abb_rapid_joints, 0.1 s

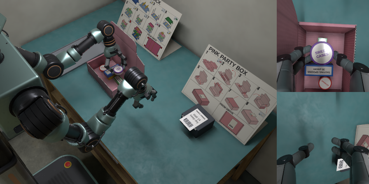R joints 17 -5 114 -3 -114 0, 523 -207 167, 29 5 -96, 96 -1 29, 40, tips 0 -29 145, 12 28 146, -12 28 146. L joints 33 -10 76 11 -108 6, 574 82 110, -2 -34 -94, -100 5 0, 42, tips 0 29 145, 12 -32 147, -12 -29 145. Torso joints 755. Base. Camera -4 -785 1231, 40 47 -79, 77 -64 0
T_ROB_R: MoveAbsJ [17.3,-5.0,113.6,-2.5,-113.6,-0.2], vmax, fine, tool0;
T_ROB_R: g_MoveTo 39.7;
T_ROB_R: Set_thumb [0.0,-29.1,145.4];
T_ROB_R: Set_index [11.5,27.6,146.4];
T_ROB_R: Set_middle [-11.5,27.9,146.2];
T_ROB_L: MoveAbsJ [33.1,-10.4,75.9,11.4,-107.8,6.4], vmax, fine, tool0;
T_ROB_L: g_MoveTo 42.4;
T_ROB_L: Set_thumb [0.0,28.6,145.2];
T_ROB_L: Set_index [11.5,-32.4,146.7];
T_ROB_L: Set_middle [-11.5,-29.4,145.5];
Set_torso [755.5];
Set_base [0.0,0.0,0.0];

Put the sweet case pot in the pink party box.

T_ROB_R: g_MoveTo 40.4;
T_ROB_R: Set_thumb [0.0,-29.4,145.4];
T_ROB_R: Set_middle [-11.5,27.8,146.3];
T_ROB_L: MoveAbsJ [32.7,-10.3,75.5,11.5,-107.0,6.2], vmax, fine, tool0;
T_ROB_L: g_MoveTo 27.8;
T_ROB_L: Set_thumb [0.0,18.4,142.8];
T_ROB_L: Set_index [11.5,-18.6,143.6];
T_ROB_L: Set_middle [-11.5,-26.9,145.2];
Set_base [-0.1,0.0,0.0];
